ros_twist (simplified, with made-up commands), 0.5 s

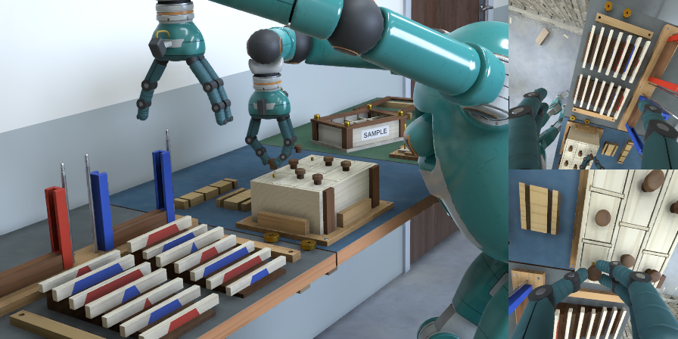R 467 -8 146, -3 2 -100, -91 41 3, 11, tips 0 -15 144, 12 11 146, -12 15 146. L 620 364 328, -1 0 -100, 91 -41 -1, 126, tips 0 75 145, 12 -74 147, -12 -74 147. Base. Camera 517 1694 598, -1 -96 -27, -100 2 -5

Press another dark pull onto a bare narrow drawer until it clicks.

right_twist: {linear: {x: -0.001, y: -0.001, z: -0.020}, angular: {x: 0.00, y: 0.00, z: 0.00}}
right_gripper: {position: 0.000}
right_thumb: {thumb_x: 0.000, thumb_y: 0.000, thumb_z: 0.000}
right_index: {index_x: 0.000, index_y: 0.000, index_z: 0.000}
right_middle: {middle_x: 0.000, middle_y: 0.000, middle_z: 0.000}
left_twist: {linear: {x: 0.000, y: 0.000, z: 0.000}, angular: {x: 0.00, y: 0.00, z: 0.00}}
left_gripper: {position: 0.126}
left_thumb: {thumb_x: 0.000, thumb_y: 0.000, thumb_z: 0.000}
left_index: {index_x: 0.000, index_y: 0.000, index_z: 0.000}
left_middle: {middle_x: 0.000, middle_y: 0.000, middle_z: 0.000}
cmd_vel: {linear: {x: 0.000, y: 0.000}, angular: {z: 0.000}}
